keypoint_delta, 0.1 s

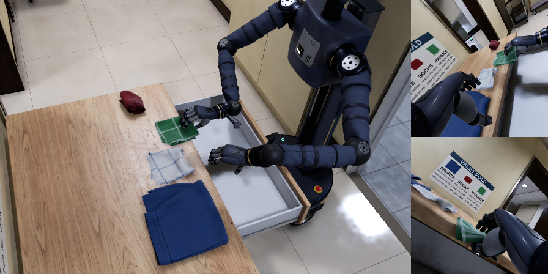R 3 1236 1164, -73 62 -30, -57 -79 -24, 30, tips 15 24 124, 21 69 125, 4 70 125, -12 69 122, -27 71 109. L 143 1113 880, -23 97 12, 86 26 -45, 80, tips 15 1 124, 21 -94 125, 4 -94 126, -12 -95 121, -27 -94 107. Base. Camera 2046, 5 74 67, 100 -6 0

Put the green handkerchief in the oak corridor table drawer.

R502499501497497498502504500t500500500i500500499m500500499r500500500l500500500 L500500500496499502504501498t500500500m500500500r500501500l500498500 B500500500
